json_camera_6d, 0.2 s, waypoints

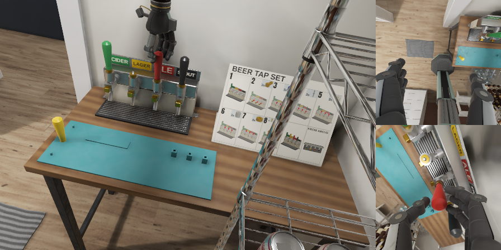R -99 -232 835, -12 75 65, 53 -50 69, 39, tips 0 -26 145, 23 21 145, 0 31 147, -23 22 146. L -584 -461 607, -12 74 66, 98 21 -5, 126, tips 0 76 145, 23 -74 147, 0 -74 147, -23 -74 147. Base. Camera 671, 12 -74 -66
{"right": {"position": [-0.099, -0.232, 0.835], "rotation": [-0.840, -0.425, 0.336, 0.528, -0.502, 0.685], "gripper": 0.039, "thumb": [0.000, -0.026, 0.145], "index": [0.023, 0.021, 0.145], "middle": [0.000, 0.031, 0.147], "ring": [-0.023, 0.022, 0.146]}, "left": {"position": [-0.584, -0.461, 0.607], "rotation": [0.173, -0.635, 0.753, 0.977, 0.207, -0.050], "gripper": 0.126, "thumb": [0.000, 0.076, 0.145], "index": [0.023, -0.074, 0.147], "middle": [0.000, -0.074, 0.147], "ring": [-0.023, -0.074, 0.147]}, "base": [0.000, 0.000, 0.000]}

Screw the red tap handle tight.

{"right": {"position": [-0.098, -0.232, 0.835], "rotation": [-0.988, -0.152, -0.001, 0.097, -0.640, 0.763], "gripper": 0.043, "thumb": [0.000, -0.029, 0.145], "index": [0.023, 0.027, 0.146], "middle": [0.000, 0.031, 0.147], "ring": [-0.023, 0.027, 0.146]}, "left": {"position": [-0.584, -0.461, 0.607], "rotation": [0.173, -0.634, 0.753, 0.977, 0.207, -0.050], "gripper": 0.126, "thumb": [0.000, 0.076, 0.145], "index": [0.023, -0.074, 0.147], "middle": [0.000, -0.074, 0.147], "ring": [-0.023, -0.074, 0.147]}, "base": [0.000, 0.000, 0.000]}
